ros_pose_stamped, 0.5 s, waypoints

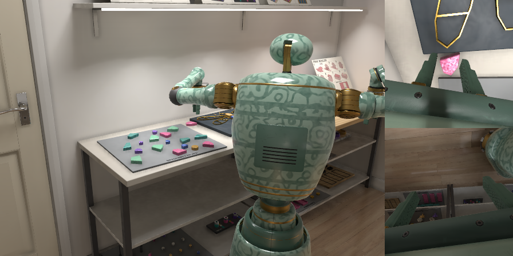R 399 -401 153, 0 0 -100, -87 49 0, 110. L 553 485 78, 0 0 -100, -81 -58 0, 40. Base. Camera -1323 6 638, 91 24 -32, 26 -97 0
right_pose: {position: {x: 0.3987, y: -0.4007, z: 0.1526}, orientation: {x: -0.505, y: 0.863, z: 0.000, w: 0.002}}
right_gripper: {position: 0.1100}
left_pose: {position: {x: 0.5531, y: 0.4847, z: 0.0782}, orientation: {x: -0.890, y: 0.456, z: 0.003, w: 0.001}}
left_gripper: {position: 0.0398}
base: {forward: 0.0000, left: 0.0000, turn_left: 0.000}

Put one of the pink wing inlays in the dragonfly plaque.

right_pose: {position: {x: 0.3992, y: -0.4009, z: 0.1521}, orientation: {x: -0.505, y: 0.863, z: 0.000, w: 0.002}}
left_pose: {position: {x: 0.5309, y: 0.5047, z: 0.0601}, orientation: {x: -0.915, y: 0.405, z: 0.003, w: 0.001}}
left_gripper: {position: 0.0588}
base: {forward: 0.0001, left: 0.0000, turn_left: -0.001}
